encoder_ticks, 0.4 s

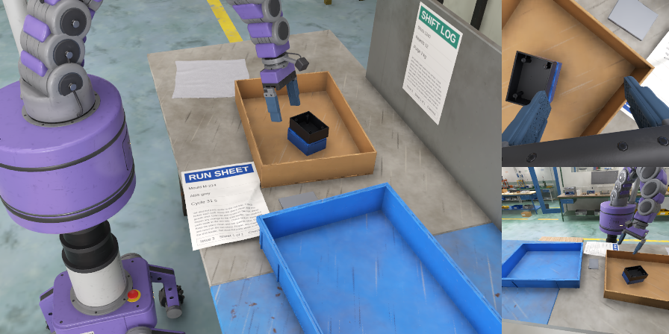R joints -32 14 28 21 106 -17 87, 593 -9 178, 15 -26 -95, -72 -69 7, 94. Torso joints 196. Base. Camera 207 -1153 978, 19 74 -64, 97 -25 -1
1682,2209,2362,2290,3249,1854,3039,94,196,0,0,2048

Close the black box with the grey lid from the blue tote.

1518,2261,2358,2205,3476,1821,3054,94,196,0,0,2048
